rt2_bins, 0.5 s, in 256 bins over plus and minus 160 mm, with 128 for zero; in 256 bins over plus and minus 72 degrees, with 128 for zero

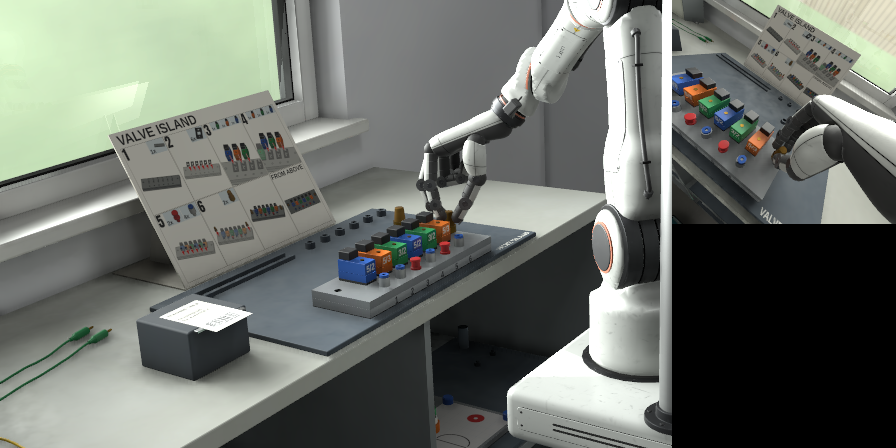R 506 -182 78, 5 20 -98, 97 23 10, 8, tips 21 49 176, 34 75 177, 9 82 177, -14 58 86, -30 57 77. Base. Camera -564 1422 656, 61 -74 -29, -78 -62 -8

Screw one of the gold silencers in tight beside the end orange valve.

0 128 128 128 128 138 80 255 129 130 127 127 126 127 128 126 127 127 129 125 127 129 126 128 128 128
